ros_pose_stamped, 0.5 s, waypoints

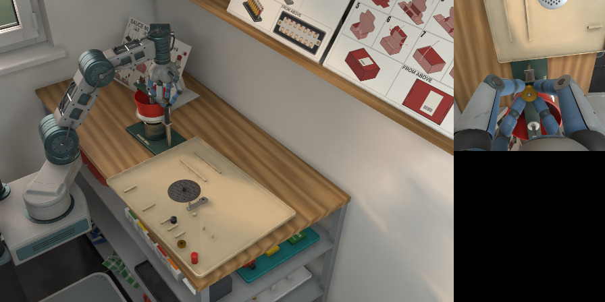R 583 121 231, 0 0 -100, -67 74 0, 27, tips 0 -24 157, 23 0 157, 0 23 157, -23 0 157. Base. Camera -183 -1283 1263, 47 62 -63, 80 -60 1
pose: {position: {x: 0.5828, y: 0.1207, z: 0.2308}, orientation: {x: 0.359, y: -0.933, z: 0.000, w: 0.001}}
gripper: {position: 0.0273}
thumb: {thumb_x: 0.0000, thumb_y: -0.0236, thumb_z: 0.1574}
index: {index_x: 0.0229, index_y: 0.0000, index_z: 0.1574}
middle: {middle_x: 0.0000, middle_y: 0.0227, middle_z: 0.1573}
ring: {ring_x: -0.0231, ring_y: 0.0000, ring_z: 0.1572}
base: {forward: 0.0000, left: 0.0000, turn_left: 0.000}

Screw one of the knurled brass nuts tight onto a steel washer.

pose: {position: {x: 0.5830, y: 0.1211, z: 0.2310}, orientation: {x: -0.134, y: -0.991, z: 0.003, w: 0.004}}
gripper: {position: 0.0063}
thumb: {thumb_x: 0.0000, thumb_y: -0.0078, thumb_z: 0.1491}
index: {index_x: -0.0011, index_y: 0.0000, index_z: 0.1441}
middle: {middle_x: 0.0000, middle_y: -0.0021, middle_z: 0.1443}
ring: {ring_x: 0.0008, ring_y: 0.0000, ring_z: 0.1440}
